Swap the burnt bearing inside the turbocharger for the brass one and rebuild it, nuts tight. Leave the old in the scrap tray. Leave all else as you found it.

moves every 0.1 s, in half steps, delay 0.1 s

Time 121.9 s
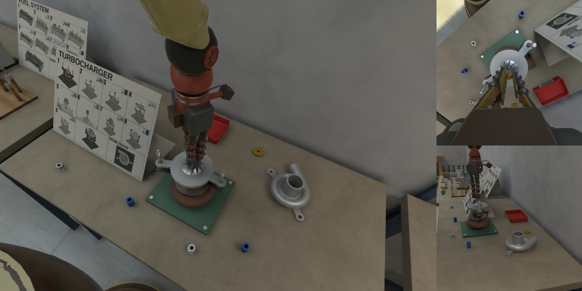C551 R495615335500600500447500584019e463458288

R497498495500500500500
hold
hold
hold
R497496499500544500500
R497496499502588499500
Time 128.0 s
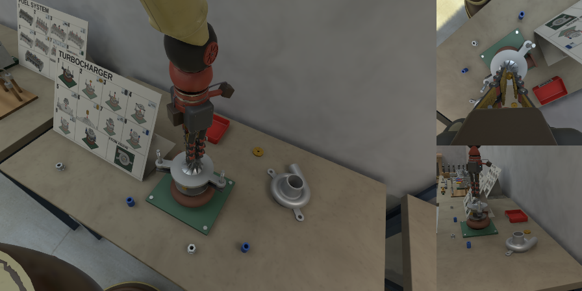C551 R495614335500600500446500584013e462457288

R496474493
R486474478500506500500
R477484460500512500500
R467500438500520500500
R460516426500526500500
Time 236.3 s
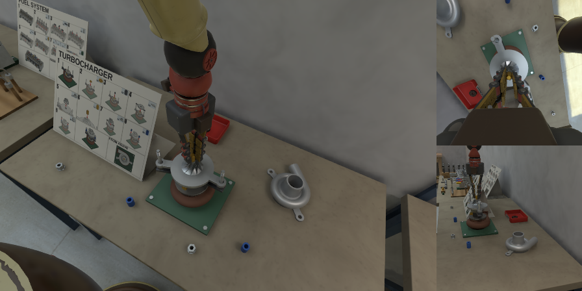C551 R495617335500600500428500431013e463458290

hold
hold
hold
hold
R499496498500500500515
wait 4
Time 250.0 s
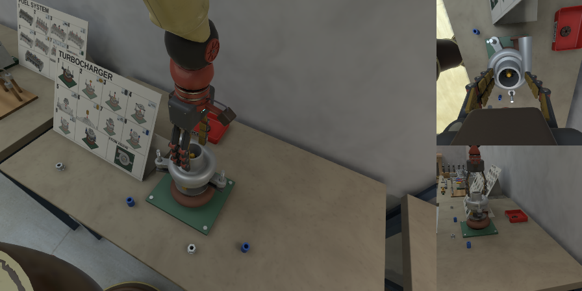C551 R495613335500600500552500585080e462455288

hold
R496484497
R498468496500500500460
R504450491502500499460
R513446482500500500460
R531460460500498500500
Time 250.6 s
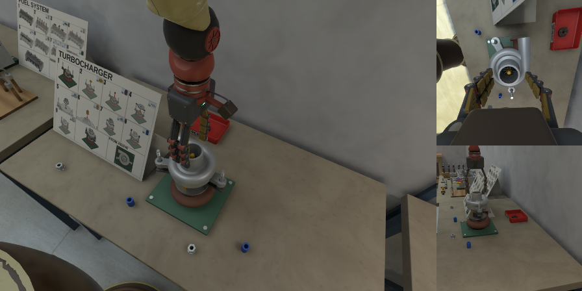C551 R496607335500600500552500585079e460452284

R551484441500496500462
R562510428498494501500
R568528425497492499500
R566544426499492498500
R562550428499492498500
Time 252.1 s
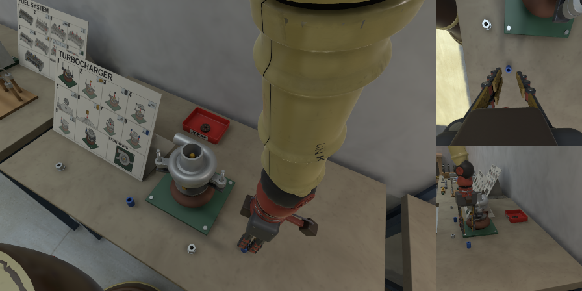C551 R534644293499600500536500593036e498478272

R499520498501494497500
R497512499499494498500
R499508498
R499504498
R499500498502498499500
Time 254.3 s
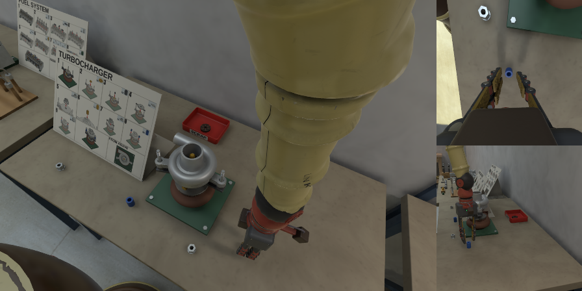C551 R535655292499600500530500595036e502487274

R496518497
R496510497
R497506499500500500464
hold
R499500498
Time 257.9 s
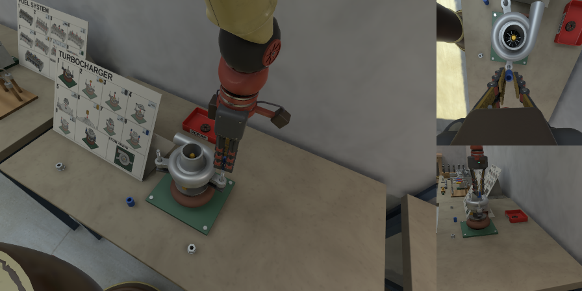C551 R515606325500600500530500595018e470453279

R498522496
R498530496
R499528498
R496536497
R496542497
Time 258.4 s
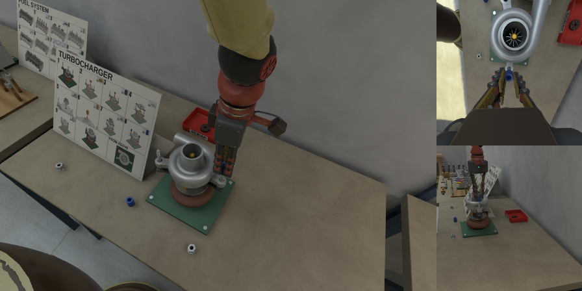C551 R515611325499600500530501595018e473457282

R496538497
R499526498
R498516496
R496510497
hold
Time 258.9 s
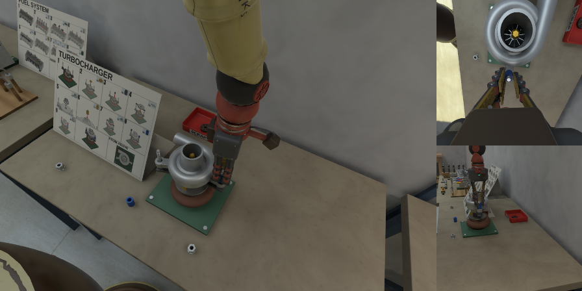C551 R515621325500600500530501595018e476463285

hold
R496500497500500500518
R496498497
hold
hold
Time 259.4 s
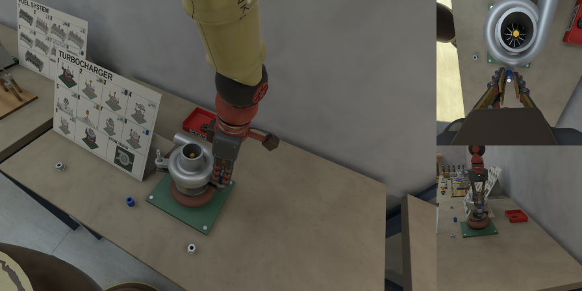C551 R515621325500600500530500595018e476463285

hold
hold
hold
hold
hold
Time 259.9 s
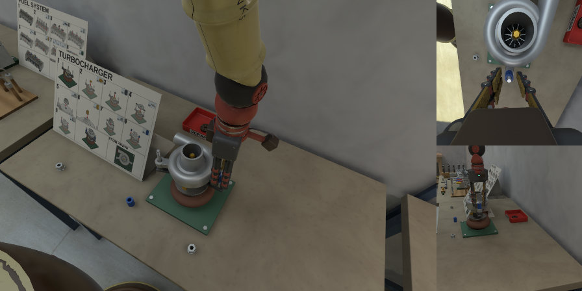C551 R515622324500600500530500595036e476463285

R499480498
R497462499
R495440498
R487426497
R463424498
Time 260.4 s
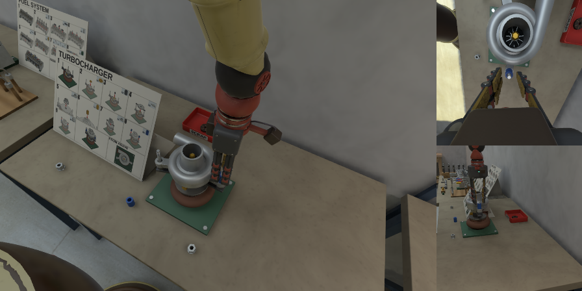C551 R515615324500600500530500595036e473458283

R433436496
R406456496
R393472496
R388492496
R388508496
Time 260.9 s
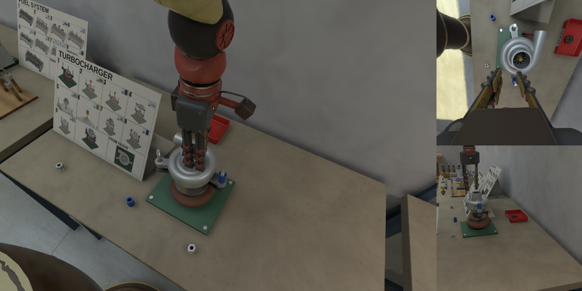C551 R500601324501600500530500595036e458446276

R390524495
R394536495
R400550497
R408564495
R419578496
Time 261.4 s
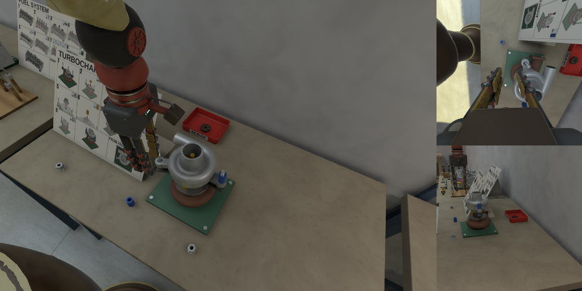C551 R471607323501600499530500595036e447447280

R430586495
R444596495
R456600498
R471596497
R482586496
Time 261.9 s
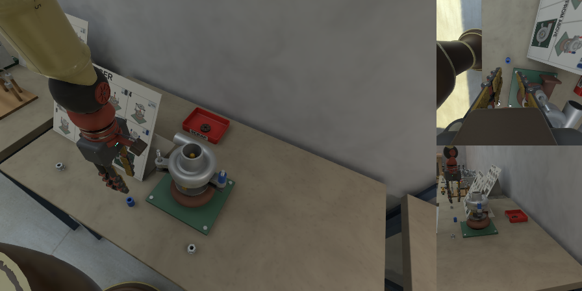C551 R452632323501600499530501595036e443462297

R491566496
R496544497503500501500
R499526498
R498518496
R499510498
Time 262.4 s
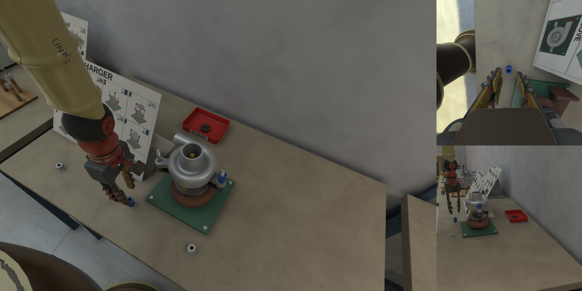C551 R449648323500600499530501595036e445476306

R499506498
hold
hold
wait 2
R502498499
hold
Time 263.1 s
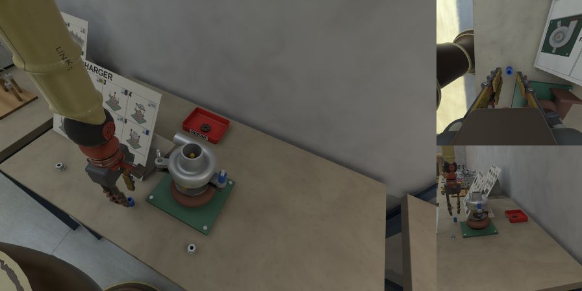C551 R449650323500600500530500595036e445478307

hold
R501498497
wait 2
R501508497
R501520497
R499528498
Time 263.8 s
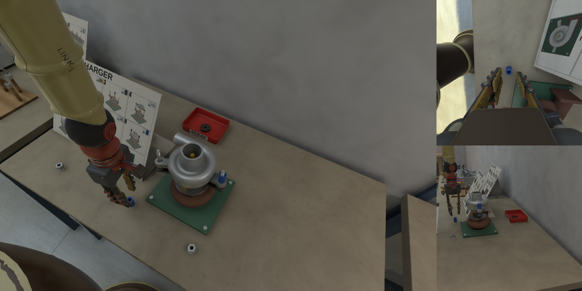C551 R449651323500600500530500595036e445479308

R500530500
R500526500
R501518497
R501510497
R500506496502500499464
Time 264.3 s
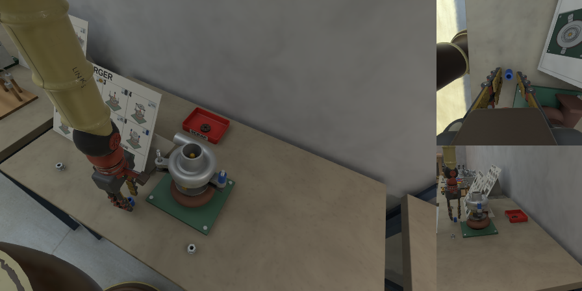C551 R449659323500600499530501595036e446486311

R499504498
R499502498500500500500
hold
hold
hold
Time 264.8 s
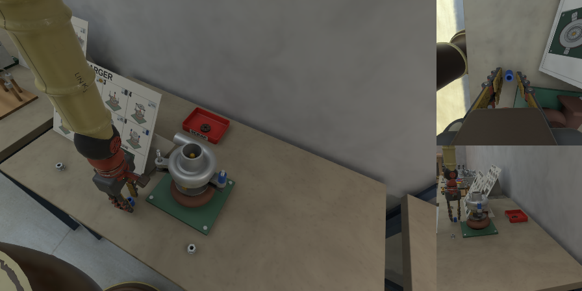C551 R449661323500600500530500595035e446487312

hold
hold
hold
R501484497e496492488
R502466499
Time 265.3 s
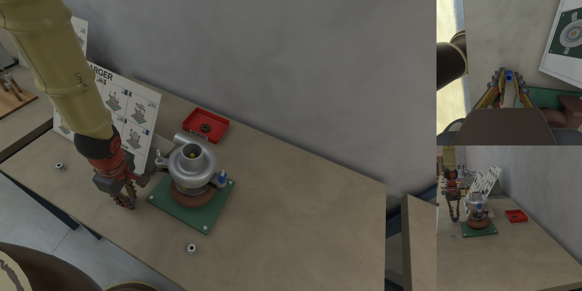C551 R449661323500600500530500595018e446487312

R502438499
R504416503
R509402504
R515396508e491420442
R522396513
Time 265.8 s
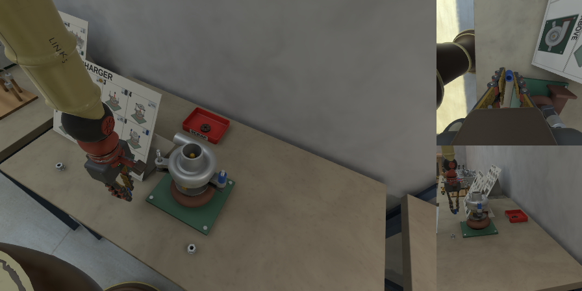C551 R450644323500600501530499595018e444472302

R528398515
R536400522
R545404527
R552412532
R556422535
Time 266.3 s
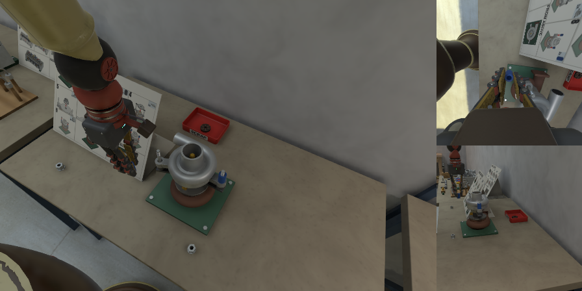C551 R458618328500600501530499595018e443454286

R554442531
R548460527
R535480520
R525490514
R513498507
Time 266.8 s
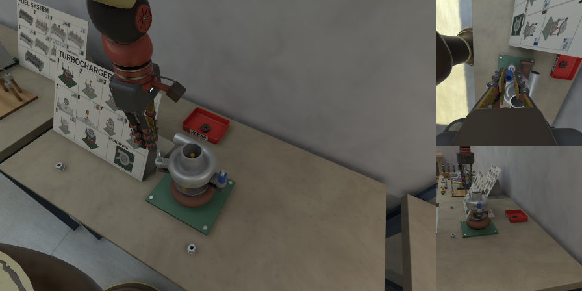C551 R471605336499600500530500595018e446449282

R506500504
R502504499
hold
R499500498
hold
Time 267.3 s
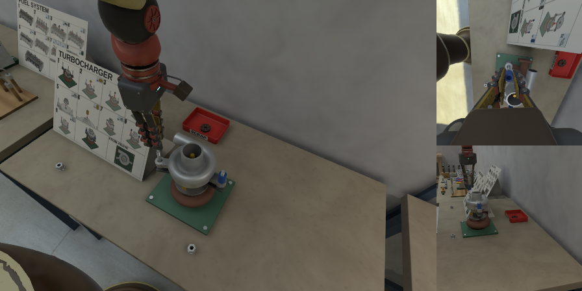C551 R473605338500600500530500595018e448450284

hold
hold
R498510496
R498524496
R499530498
R500528500
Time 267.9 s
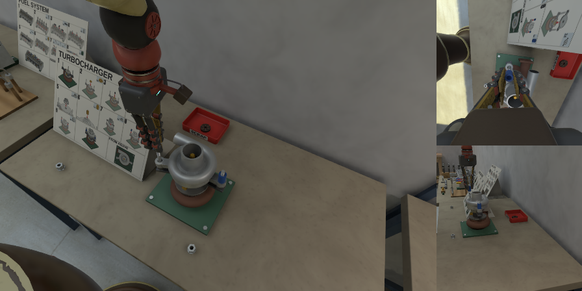C551 R473609338500600500530500595018e449452285

R499536498
R498544496
R498538496
R499526498
R501516497
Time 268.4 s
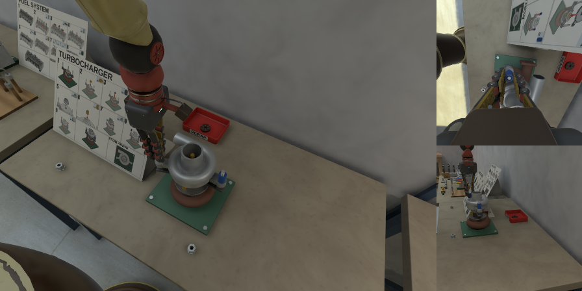C551 R473618338500600499530501595018e451458291

R500510496
R499502498
hold
hold
R499498498500500500518
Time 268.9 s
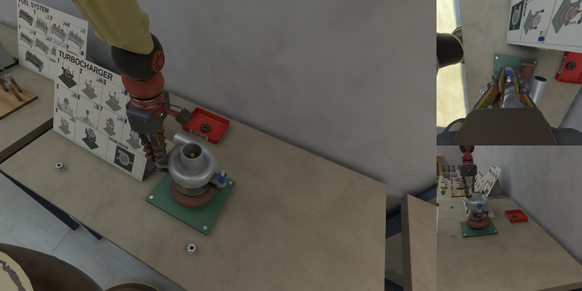C551 R473622338500600500530500595018e452460293

hold
hold
hold
hold
hold
hold
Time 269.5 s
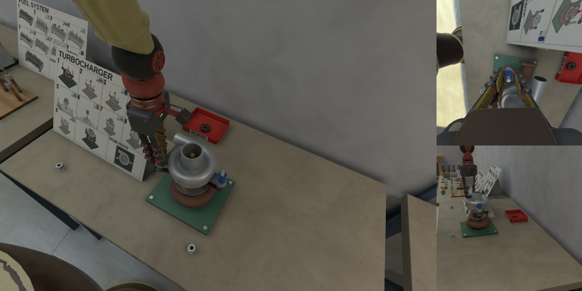C551 R473622338500600500530500595029e452460293

hold
hold
hold
R499482498
R499464498
R496446497
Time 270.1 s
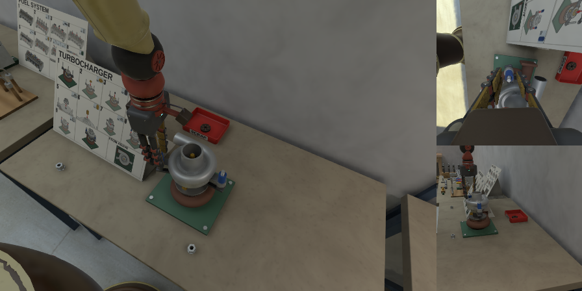C551 R473621338500600500530500595036e452459292

R492438497500500500497
R472448503500498500500
R447472507
R421500513498496501500
R403518516500494500500
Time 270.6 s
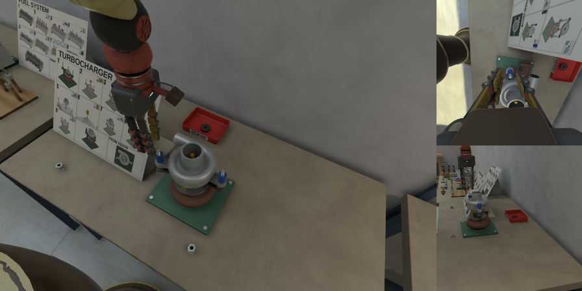C551 R468609338500600500530500596033e446451286

R395532515501492502500
R396536512501494502500
R402540514501494502500
R402544514501494502500
R403548513501494502500
